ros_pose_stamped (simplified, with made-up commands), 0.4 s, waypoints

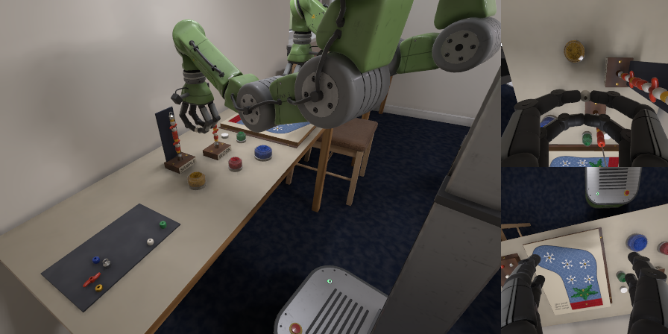R 451 -247 206, 0 0 -100, 0 100 0, 126, tips 18 -74 147, 18 74 147, -18 74 147, -18 -74 147. L 547 131 147, 0 1 -100, 99 17 0, 9, tips 18 13 131, 18 -12 130, -18 -6 130, -18 6 130. Base. Camera -62 567 495, 57 -61 -55, -74 -67 -2
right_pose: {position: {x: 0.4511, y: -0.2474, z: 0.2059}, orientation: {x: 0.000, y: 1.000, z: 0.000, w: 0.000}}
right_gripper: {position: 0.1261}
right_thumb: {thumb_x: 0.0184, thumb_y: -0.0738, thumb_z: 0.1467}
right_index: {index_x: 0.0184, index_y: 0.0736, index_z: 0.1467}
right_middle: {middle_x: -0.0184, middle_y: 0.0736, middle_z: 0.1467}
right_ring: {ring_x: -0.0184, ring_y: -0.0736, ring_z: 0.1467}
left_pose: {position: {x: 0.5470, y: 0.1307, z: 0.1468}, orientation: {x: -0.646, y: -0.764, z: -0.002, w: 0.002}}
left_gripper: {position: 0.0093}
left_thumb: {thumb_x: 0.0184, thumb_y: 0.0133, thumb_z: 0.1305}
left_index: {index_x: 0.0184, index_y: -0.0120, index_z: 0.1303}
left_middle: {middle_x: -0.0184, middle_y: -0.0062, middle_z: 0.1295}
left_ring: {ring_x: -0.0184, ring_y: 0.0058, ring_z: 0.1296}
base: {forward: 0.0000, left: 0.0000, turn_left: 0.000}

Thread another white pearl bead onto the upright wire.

right_pose: {position: {x: 0.4512, y: -0.2478, z: 0.2058}, orientation: {x: 0.000, y: 1.000, z: 0.000, w: 0.000}}
left_pose: {position: {x: 0.6034, y: 0.0176, z: 0.1866}, orientation: {x: -0.646, y: -0.763, z: -0.001, w: 0.000}}
left_gripper: {position: 0.0000}
left_thumb: {thumb_x: 0.0184, thumb_y: 0.0091, thumb_z: 0.1286}
left_index: {index_x: 0.0184, index_y: -0.0057, index_z: 0.1276}
left_middle: {middle_x: -0.0184, middle_y: -0.0017, middle_z: 0.1268}
left_ring: {ring_x: -0.0184, ring_y: 0.0008, ring_z: 0.1269}
